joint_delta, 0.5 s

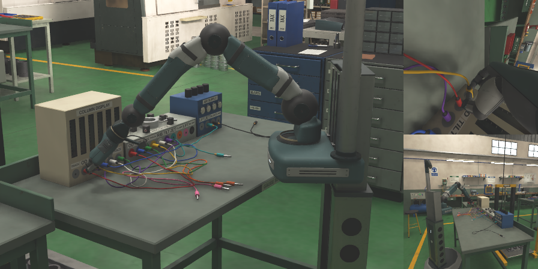R joints 0 45 94 -2 -76, 731 -26 69, 44 -58 -68, 55 78 -31, 2, tips 18 34 107, 19 57 108, 6 45 62. Torso joints 665. Base. Camera 295 1942 767, 4 -96 -28, -100 -4 0

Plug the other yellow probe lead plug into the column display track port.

R495592376542475498t502520485i505479484m500501499 B500500500
